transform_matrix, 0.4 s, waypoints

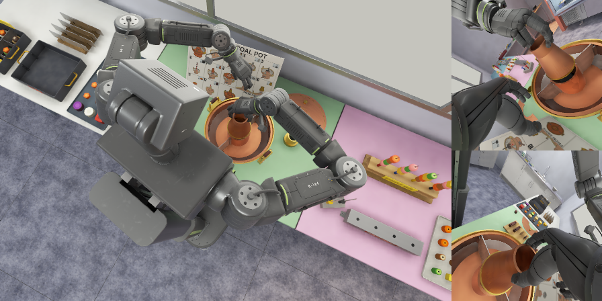R 345 -7 299, 0 0 -100, -31 95 0, 51, tips 13 7 105, 20 70 105, 5 71 105, -8 36 47, -18 35 42. L 472 86 275, 8 -9 -99, 14 99 -8, 47, tips 13 -9 105, 20 -69 105, 5 -69 105, -9 -34 55, -18 -33 50. Base. Camera 16 -204 1228, 20 17 -96, 63 -78 0
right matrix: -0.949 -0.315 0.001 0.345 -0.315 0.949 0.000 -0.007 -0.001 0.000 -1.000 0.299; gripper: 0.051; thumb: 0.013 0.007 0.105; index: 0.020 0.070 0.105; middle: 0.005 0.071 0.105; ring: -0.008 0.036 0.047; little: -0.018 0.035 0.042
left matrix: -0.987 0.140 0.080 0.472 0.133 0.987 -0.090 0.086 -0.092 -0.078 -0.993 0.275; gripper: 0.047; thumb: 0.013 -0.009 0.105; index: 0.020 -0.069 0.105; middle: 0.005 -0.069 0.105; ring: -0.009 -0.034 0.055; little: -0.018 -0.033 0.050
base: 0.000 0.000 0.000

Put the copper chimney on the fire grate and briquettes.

right matrix: -0.952 -0.306 -0.001 0.347 -0.306 0.952 0.000 -0.008 0.001 0.000 -1.000 0.295; gripper: 0.036; thumb: 0.014 0.029 0.102; index: 0.019 0.060 0.105; middle: 0.005 0.059 0.103; ring: -0.008 0.035 0.047
left matrix: -0.987 0.140 0.080 0.472 0.133 0.987 -0.089 0.086 -0.092 -0.077 -0.993 0.275; thumb: 0.013 -0.010 0.105; ring: -0.009 -0.033 0.056
